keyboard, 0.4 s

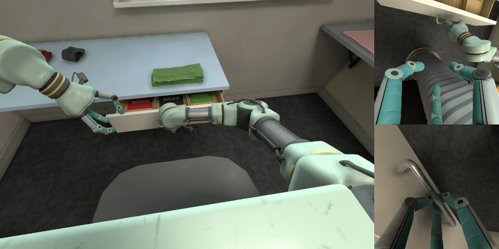R -74 658 437, -6 90 42, -80 22 -57, 0, tips 0 -7 146, 6 3 145, -4 2 145. L -241 389 278, 42 91 5, 66 -34 67, 58, tips 0 37 147, 32 -18 147, -32 -19 146. Base. Head -8 56. Camera 1364, 0 83 55, 100 0 0

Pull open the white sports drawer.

R> d11 f1 s83 k7 l1 z33
